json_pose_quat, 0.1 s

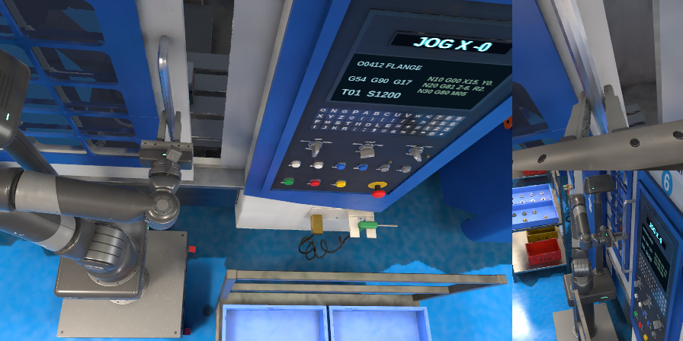R 253 229 1349, 1 100 1, 100 -1 -1, 20. Camera 352 -250 2181, 11 39 -91, 99 0 12
{"arm": {"position": [0.253, 0.229, 1.349], "rotation": [0.500, -0.502, -0.493, -0.504], "gripper": 0.020}}

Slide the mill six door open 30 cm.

{"arm": {"position": [0.195, 0.227, 1.350], "rotation": [0.503, -0.500, -0.498, -0.500], "gripper": 0.001}}
